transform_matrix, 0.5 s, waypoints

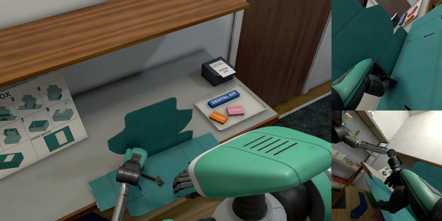R 346 -12 49, 38 61 -69, 34 60 72, 46, tips 15 16 124, 21 78 125, 4 78 125, -12 78 122, -28 80 109. L 534 62 39, 34 -5 -94, -68 68 -28, 0, tips 11 -46 119, 17 -56 124, 7 -45 63, -10 -43 56, -22 -42 51. Base. Camera -205 362 1110, 62 -35 -70, -50 -87 -1
right matrix: -0.858 0.343 0.383 0.346 0.513 0.603 0.611 -0.012 -0.021 0.721 -0.693 0.049; gripper: 0.046; thumb: 0.015 0.016 0.124; index: 0.021 0.078 0.125; middle: 0.004 0.078 0.125; ring: -0.012 0.078 0.122; little: -0.028 0.080 0.109
left matrix: -0.651 -0.679 0.340 0.534 -0.734 0.677 -0.054 0.062 -0.194 -0.284 -0.939 0.039; gripper: 0.000; thumb: 0.011 -0.046 0.119; index: 0.017 -0.056 0.124; middle: 0.007 -0.045 0.063; ring: -0.010 -0.043 0.056; little: -0.022 -0.042 0.051
base: 0.000 0.000 0.000

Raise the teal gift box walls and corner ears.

right matrix: -0.851 0.355 0.387 0.379 0.525 0.577 0.626 -0.014 -0.001 0.736 -0.677 0.034; gripper: 0.047; thumb: 0.015 0.017 0.125; little: -0.027 0.081 0.109
left matrix: -0.658 -0.685 0.312 0.535 -0.730 0.682 -0.044 0.064 -0.183 -0.257 -0.949 0.019; thumb: 0.019 -0.070 0.106; index: 0.023 -0.025 0.105; ring: -0.010 -0.041 0.057; little: -0.021 -0.041 0.051
